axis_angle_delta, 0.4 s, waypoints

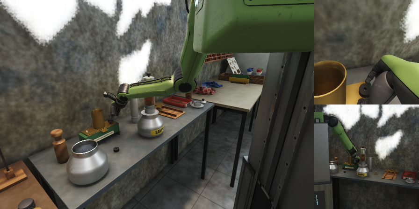R 501 -478 100, 37 12 -92, 30 -95 0, 23, tips 14 20 124, 15 73 125, 7 44 73, -10 40 65. Base. Camera 179 321 480, 7 -94 -34, -100 -7 -2

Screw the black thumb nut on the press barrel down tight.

position: 0.2 0.0 0.1; rotation: -0.34 0.79 0.51 17.9; gripper: 2.3; thumb: 0.0 0.0 0.0; index: 0.0 0.0 0.0; middle: 0.0 0.0 0.1; ring: 0.0 0.0 0.0
base: 0.0 0.0 0.0
